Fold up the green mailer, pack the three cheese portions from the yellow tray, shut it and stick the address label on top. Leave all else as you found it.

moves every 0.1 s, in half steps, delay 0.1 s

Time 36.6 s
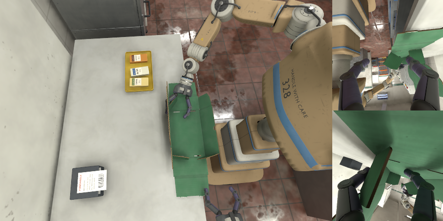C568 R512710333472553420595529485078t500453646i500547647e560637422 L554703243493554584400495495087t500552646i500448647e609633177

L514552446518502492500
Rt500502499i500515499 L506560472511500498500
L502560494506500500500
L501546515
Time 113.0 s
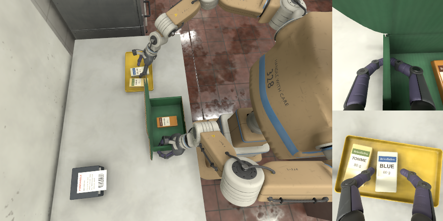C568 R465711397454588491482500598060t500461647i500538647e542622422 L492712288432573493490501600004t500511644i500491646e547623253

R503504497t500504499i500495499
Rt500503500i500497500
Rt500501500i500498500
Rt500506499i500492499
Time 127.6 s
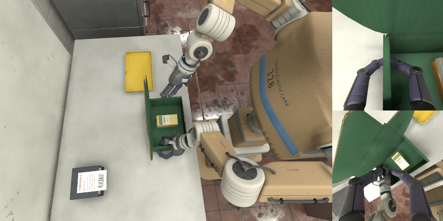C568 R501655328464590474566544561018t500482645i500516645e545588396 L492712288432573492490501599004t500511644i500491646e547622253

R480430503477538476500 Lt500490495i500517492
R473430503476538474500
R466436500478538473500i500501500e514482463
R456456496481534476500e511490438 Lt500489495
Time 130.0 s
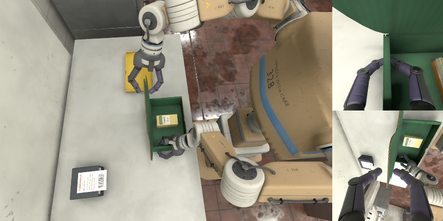C568 R482637326480591464597524509025t500479646i500521647e550588369 L492712288432573493490501599004t500512644i500491646e547622253

R504534500t500503500i500497500e487510518
R504530500499498502500t500507498i500490497e489514513
R506520500t500502501i500500502e492514505
R506508502t500503501i500498501e496510499 Lt500487494i500519491
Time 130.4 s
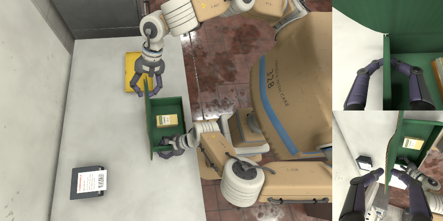C568 R482644325481591464596524510012t500484645i500513645e548589373 L492712288432573492490501600004t500512644i500491646e547622253

R506498502500500500500i500500502e500504496 Lt500485493i500523488
Rt500504501i500497501 Lt500489495i500517492
Rt500505500i500496500 Lt500486493i500521489
Rt500505500i500495500 Lt500489495i500517492
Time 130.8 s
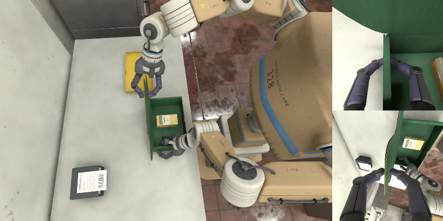C568 R482645325481591464597524510008t500488646i500512647e548589374 L492712288432573493490501600004t500511644i500491646e547623253

Rt500505500i500495500
Rt500505500i500495500
Rt500506497i500491496
Rt500516491i500476486
Rt500526483i500463473
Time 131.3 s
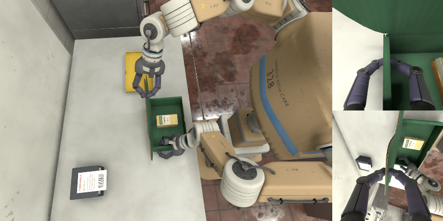C568 R482645325481591464597524510000t500492647i500508647e548589374 L492712288432573492490501600004t500512644i500491646e547623253

R507504503t500528481i500461470 Lt500488494i500519490
R520512503497500507500i500461471 Lt500485493i500523488
R534508506497500518500i500462472 Lt500489495i500517492
R542504507496498526500t500527483e475520617 Lt500487494i500519491
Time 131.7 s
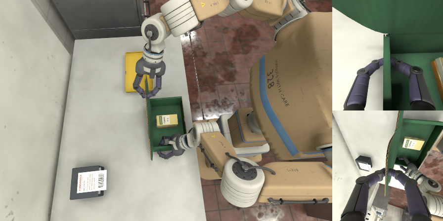C568 R482645325480591464596525510000t500493645i500506645e547589379 L492712288432573493490501600004t500512644i500491646e547623253

R536508507490496537500e477542617 Lt500488495i500517492
R531514508485494546500e481564619 Lt500489495
R527520508481490550500 Lt500486493i500521489
R519528507479488550500 Lt500489495i500517492
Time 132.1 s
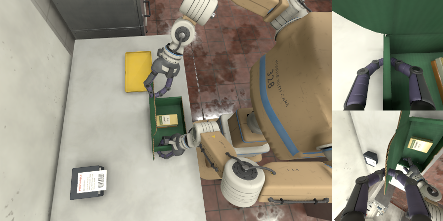C568 R489646326458580457586550509000t500493645i500506645e542595404 L493712288432573493490501600004t500512644i500491646e547623253

R511538506479484550500
R505548504480484548500t500529482i500463474
R503554503482482547500
R501556503483482549500t500528482i500463473
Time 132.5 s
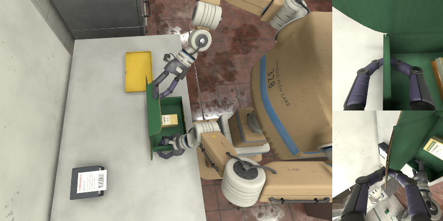C568 R491651326439553441561579507000t500493645i500505645e543612422 L493712288432573492490501599004t500512644i500491646e547623253

R497552501485482550500 Lt500486493i500521489
R493552502487484551500t500527483i500461471 Lt500483491i500525486
R489552502491486552500 Lt500481490i500529483
R487550501493488551500 Lt500478488i500533479
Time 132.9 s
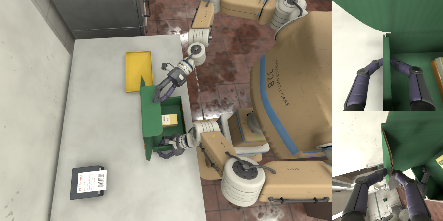C568 R490660326434523429530595503000t500494645i500506646e549637432 L493712288432573492490501599004t500511644i500491646e547623253

R489540502493492540500e512558481 Lt500480488i500532480
R497526503496494522500t500520489i500468479e505530487 Lt500487493i500522489
R514504503501498503500t500507497i500488494 L503498499499500502500t500495498i500508497
R528486504502502488500t500499500i500501500 Lt500501500i500499500
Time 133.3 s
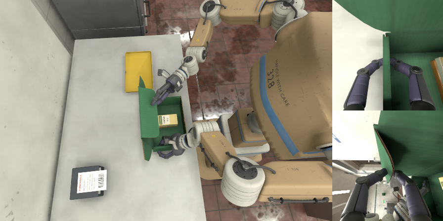C568 R487667326435501424502600500000t500493645i500507646e552649430 L493712288432573492490501599003t500511644i500491646e547623253

R533474504503504482500t500497500i500503500 L502496501501500503500t500503500i500497500
R531468503503504480500t500501499i500500499 Lt500505500i500495500
R525466501503504475500t500500499i500501499 L503496499501500503500t500510501i500489499
R520464499504504474500t500492500i500509500 L503494499501500503500t500509502i500489500
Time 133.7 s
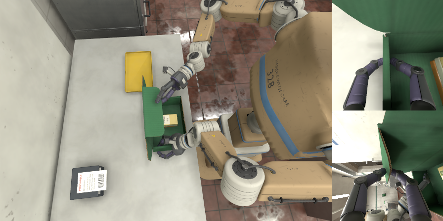C568 R493663327434509426512599501002t500490645i500509646e552644433 L492712289432573492490501599010t500514644i500488647e547623253

R511468498505504476500t500487500i500512500 L503492499t500504501i500493500
R507472498504504478500t500486500 L503492499t500500501
R505482498503502486500t500494500
Rt500500501 Li500501500
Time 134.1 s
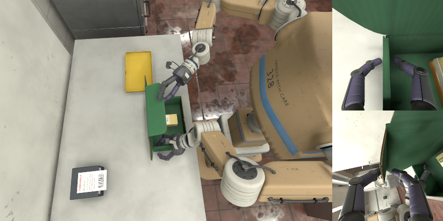C568 R495657328434522428530595503023t500478645i500518646e550634435 L492711289431572493490500599027t500522646i500478646e547622253

Rt500503501
hold
Rt500502500
R503498499
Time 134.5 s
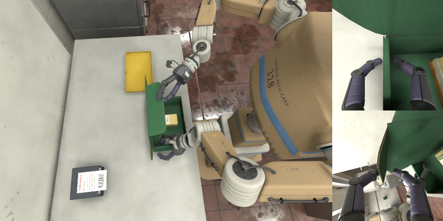C568 R495656327435525428532595503026t500478646i500520646e550632435 L492711289431572493490500599026t500521646i500479646e547622253

R501498496t500502500
R500496496 L503496497
hold
Rt500501499
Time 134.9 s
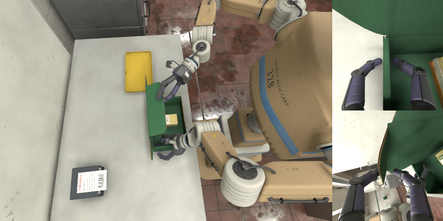C568 R495656327435525428532595503024t500479646i500520646e550632434 L493711289431572493490500599025t500521646i500479646e547622253

Rt500500499
Rt500499500
R505494498 L505494498
R508486501501500496500 L513484499501500498500
R515480506500502496500 L524466498501500496500
R525482514 L541446499501500492500
